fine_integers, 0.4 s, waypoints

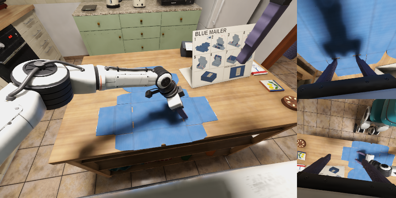R 366 -351 1197, 0 0 -100, 0 100 0, 128. L 439 -227 869, -1 -50 -87, 100 -2 0, 76. Base. Head -9 52. Camera 144 -11 1359, 62 -9 -78, -15 -99 0
36613,-35100,119732,14,31410,-19,12800,43928,-22744,86889,19465,19067,-5194,7632,0,0,0,-1511,8997

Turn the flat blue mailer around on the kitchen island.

36675,-35150,119705,15,31417,-5,12800,43946,-22738,86347,19455,19058,-5209,1786,3,4,2,-1512,8982
